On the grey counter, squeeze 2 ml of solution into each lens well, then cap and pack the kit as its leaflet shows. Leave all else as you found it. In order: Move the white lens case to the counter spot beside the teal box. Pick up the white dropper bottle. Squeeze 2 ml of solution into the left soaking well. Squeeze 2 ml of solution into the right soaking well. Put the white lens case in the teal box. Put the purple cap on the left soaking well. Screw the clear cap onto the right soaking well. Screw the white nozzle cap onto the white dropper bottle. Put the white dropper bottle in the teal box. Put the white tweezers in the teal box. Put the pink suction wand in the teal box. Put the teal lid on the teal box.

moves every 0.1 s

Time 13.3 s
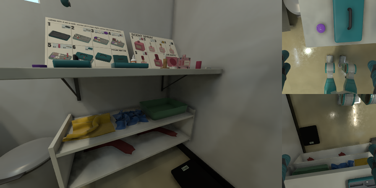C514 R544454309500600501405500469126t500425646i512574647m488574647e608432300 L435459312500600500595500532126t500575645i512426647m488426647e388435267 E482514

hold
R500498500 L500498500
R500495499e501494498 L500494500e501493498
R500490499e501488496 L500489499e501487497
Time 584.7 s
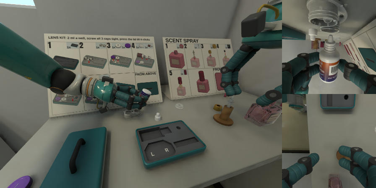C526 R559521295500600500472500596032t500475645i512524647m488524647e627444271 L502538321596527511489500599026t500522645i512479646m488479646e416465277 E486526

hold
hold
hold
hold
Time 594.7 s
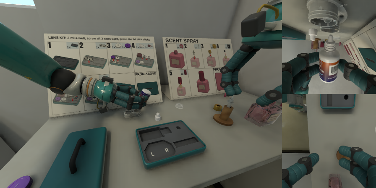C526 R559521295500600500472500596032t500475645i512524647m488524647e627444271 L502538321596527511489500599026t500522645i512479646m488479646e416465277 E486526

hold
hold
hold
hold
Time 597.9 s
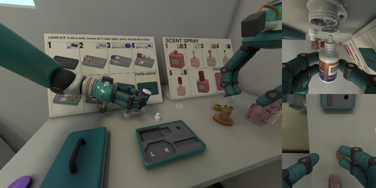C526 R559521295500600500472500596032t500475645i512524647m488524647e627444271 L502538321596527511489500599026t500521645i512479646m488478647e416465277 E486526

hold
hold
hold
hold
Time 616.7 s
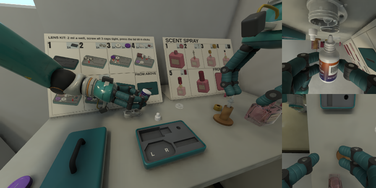C526 R559521295500600500472500596032t500475645i512524647m488524647e627444271 L502538321596527511489500599026t500521645i512479646m488479647e416465277 E486526

hold
hold
hold
hold
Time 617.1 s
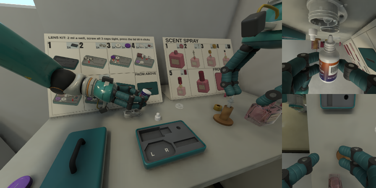C526 R559521295500600500472500596032t500475645i512524647m488524647e627444271 L502538321596527511489500599026t500521645i512479646m488479647e416465277 E486526

hold
hold
hold
hold
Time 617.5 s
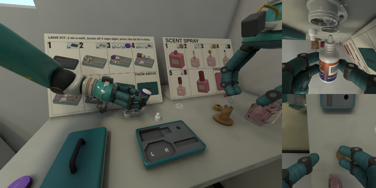C526 R559521295500600500472500596032t500475645i512524647m488524647e627444271 L502538321596527511489500599026t500521645i512479646m488479647e416465277 E486526

hold
hold
hold
hold
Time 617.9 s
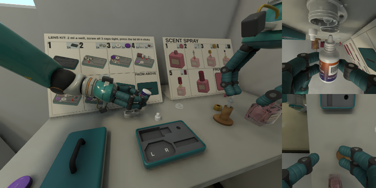C526 R559521295500600500472500596032t500475645i512524647m488524647e627444271 L502538321596527511489500599026t500521645i512479646m488479647e416465277 E486526

hold
hold
hold
hold
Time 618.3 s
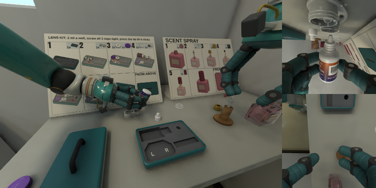C526 R559521295500600500472500596032t500475645i512524647m488524647e627444271 L502538321596527511489500599026t500521645i512479646m488479647e416465277 E486526

hold
hold
hold
hold
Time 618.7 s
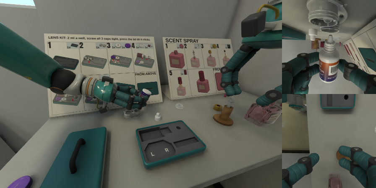C526 R559521295500600500472500596032t500475645i512524647m488524647e627444271 L502538321596527511489500599026t500521645i512479646m488479647e416465277 E486526

hold
hold
hold
hold
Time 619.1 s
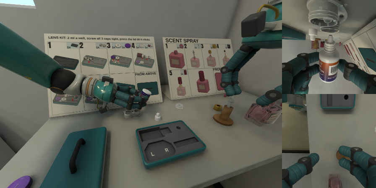C526 R559521295500600500472500596032t500475645i512524647m488524647e627444271 L502538321596527511489500599026t500521645i512479646m488479647e416465277 E486526

hold
hold
hold
hold
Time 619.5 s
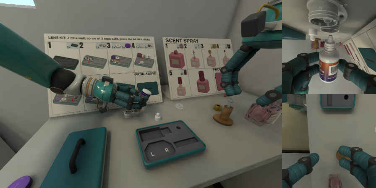C526 R559521295500600500472500596032t500475645i512524647m488524647e627444271 L502538321596527511489500599026t500521645i512479646m488479647e416465277 E486526

hold
hold
hold
hold
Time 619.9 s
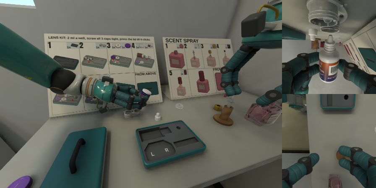C526 R559521295500600500472500596032t500475645i512524647m488524647e627444271 L502538321596527511489500599026t500521645i512479646m488479647e416465277 E486526

hold
hold
hold
hold
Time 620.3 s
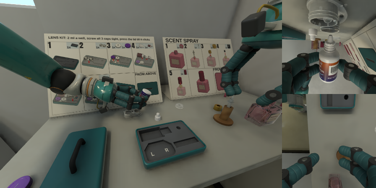C526 R559521295500600500472500596032t500475645i512524647m488524647e627444271 L502538321596527511489500599026t500521645i512479646m488479647e416465277 E486526

hold
hold
hold
hold
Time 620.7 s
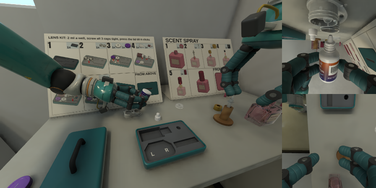C526 R559521295500600500472500596032t500475645i512524647m488524647e627444271 L502538321596527511489500599026t500521645i512479646m488479647e416465277 E486526

hold
hold
hold
hold
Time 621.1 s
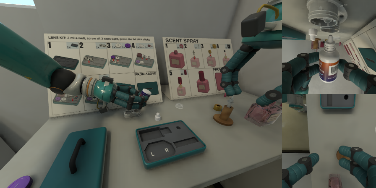C526 R559521295500600500472500596032t500475645i512524647m488524647e627444271 L502538321596527511489500599026t500521645i512479646m488479647e416465277 E486526

hold
hold
hold
hold
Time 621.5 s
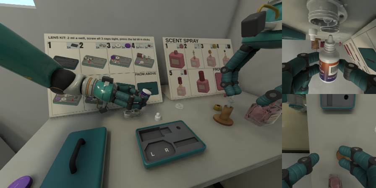C526 R559521295500600500472500596032t500475645i512524647m488524647e627444271 L502538321596527511489500599026t500521645i512479646m488479647e416465277 E486526

hold
hold
hold
hold
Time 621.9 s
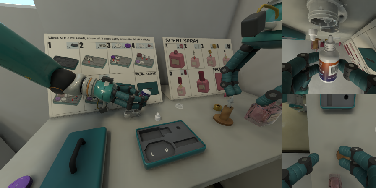C526 R559521295500600500472500596032t500475645i512524647m488524647e627444271 L502538321596527511489500599026t500521645i512479646m488479647e416465277 E486526

Lt500489496m500511496
hold
hold
hold
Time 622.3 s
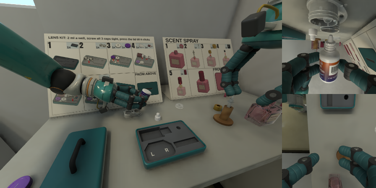C526 R559521295500600500472500596032t500475645i512524647m488524647e627444271 L502538321596527511489500599026t500522645i512479646m488479646e416465277 E486526

hold
hold
hold
hold
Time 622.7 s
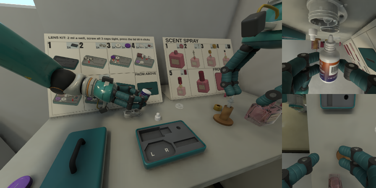C526 R559521295500600500472500596032t500475645i512524647m488524647e627444271 L502538321596527511489500599026t500522645i512479646m488479646e416465277 E486526

hold
hold
hold
hold
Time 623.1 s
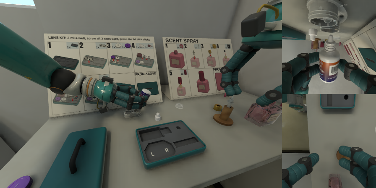C526 R559521295500600500472500596032t500475645i512524647m488524647e627444271 L502538321596527511489500599026t500522645i512479646m488479646e416465277 E486526

hold
hold
hold
hold
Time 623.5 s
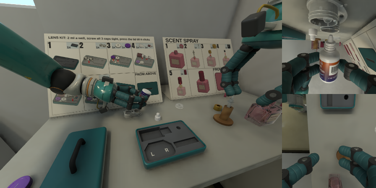C526 R559521295500600500472500596032t500475645i512524647m488524647e627444271 L502538321596527511489500599026t500522645i512479646m488479646e416465277 E486526

hold
hold
hold
hold
